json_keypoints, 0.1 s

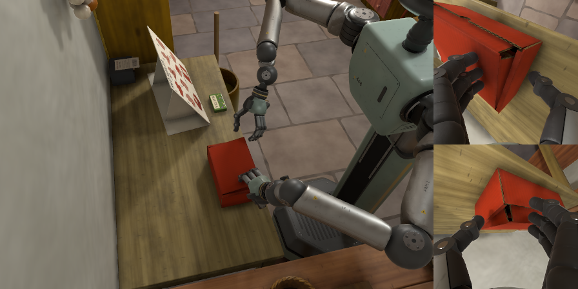R 496 -119 954, 43 44 -79, -61 79 11, 64, tips 0 -41 145, 23 40 146, 0 40 147, -23 41 147. L 539 114 932, 11 -58 -81, -19 79 -58, 65, tips 0 43 145, 23 -46 147, 0 -41 147, -23 -40 146. Base. Camera 796 666 1961, -14 -59 -79, -97 22 1
{"right": {"points": [444.8, -172.8, 1048.1, 521.3, -152.3, 948.7, 470.5, -86.6, 958.3], "thumb": [0.0, -40.8, 144.8], "index": [23.0, 40.4, 146.4], "middle": [0.0, 40.5, 146.5], "ring": [-23.0, 41.2, 146.6]}, "left": {"points": [525.6, 183.1, 1029.1, 530.6, 147.8, 906.8, 546.6, 80.4, 956.7], "thumb": [0.0, 42.5, 144.7], "index": [23.0, -45.8, 146.6], "middle": [0.0, -40.6, 146.5], "ring": [-23.0, -40.3, 146.3]}, "base": [0.0, 0.0, 0.000]}

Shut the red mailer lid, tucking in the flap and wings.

{"right": {"points": [443.8, -187.0, 1059.3, 520.8, -167.2, 959.8, 468.7, -100.0, 969.6], "thumb": [0.0, -42.8, 145.0], "index": [23.0, 40.5, 146.5], "middle": [0.0, 40.8, 146.6], "ring": [-23.0, 41.5, 146.5]}, "left": {"points": [522.1, 184.4, 1012.7, 527.1, 150.0, 890.1, 542.8, 82.0, 939.8], "thumb": [0.0, 42.6, 144.7], "index": [23.0, -34.9, 146.6], "middle": [0.0, -40.8, 146.5], "ring": [-23.0, -40.7, 146.3]}}
